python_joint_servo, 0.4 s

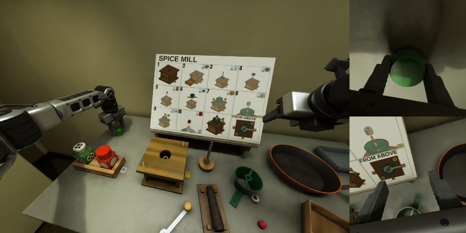R joints 118 73 -97 135 -106 85 70, 421 -274 1067, 61 -8 -78, -14 -99 -1, 61. L joints 79 40 -85 53 -96 84 76, 572 352 851, 0 0 -100, 89 -45 0, 47. Torso joints 382. Base. Camera 128 8 1271, 81 7 -58, 9 -100 0
right.servo_j([2.055, 1.270, -1.691, 2.351, -1.854, 1.476, 1.229])
right.gripper.move(0.061)
left.servo_j([1.384, 0.692, -1.476, 0.919, -1.669, 1.461, 1.331])
left.gripper.move(0.047)
torso.move(0.382)
base.move(0.000, 0.000, 0.000)

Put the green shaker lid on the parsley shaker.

right.servo_j([2.061, 1.268, -1.686, 2.347, -1.846, 1.482, 1.226])
left.servo_j([1.504, 0.777, -1.504, 1.067, -1.621, 1.567, 1.613])
left.gripper.move(0.040)
torso.move(0.379)
